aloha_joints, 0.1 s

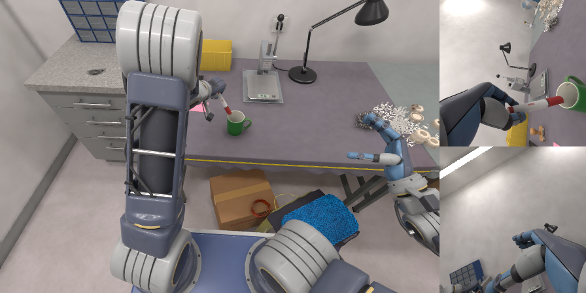R joints -44 -59 -102 143 71 54 -82, 450 -299 398, 50 87 4, 78 -46 42, 81, tips 13 -10 103, 18 89 104, 3 90 105, -11 90 102. L joints -14 29 -16 119 -46 -42 9, 765 46 244, 54 -1 -84, -60 69 -39, 4, tips 14 -28 104, 13 -51 106, 5 -38 53, -9 -36 46. Torso joints 515. Camera 135 4 757, 60 4 -80, 6 -100 0
[-0.245, 0.507, -0.286, 2.078, -0.810, -0.736, 0.148, 0.05, 0.014, -0.028, 0.104, 0.013, -0.051, 0.106, 0.005, -0.038, 0.053, -0.009, -0.036, 0.046, -0.769, -1.027, -1.780, 2.489, 1.239, 0.940, -1.432, 1.00, 0.013, -0.010, 0.103, 0.018, 0.089, 0.104, 0.003, 0.090, 0.105, -0.011, 0.090, 0.102, 0.515]

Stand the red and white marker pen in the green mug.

[-0.362, 0.498, -0.306, 2.032, -0.752, -0.579, 0.033, 0.00, 0.016, -0.043, 0.099, 0.015, -0.035, 0.101, 0.005, -0.037, 0.053, -0.009, -0.036, 0.047, -0.769, -1.027, -1.780, 2.489, 1.238, 0.940, -1.432, 1.00, 0.013, -0.010, 0.103, 0.018, 0.089, 0.104, 0.003, 0.090, 0.105, -0.011, 0.090, 0.102, 0.515]
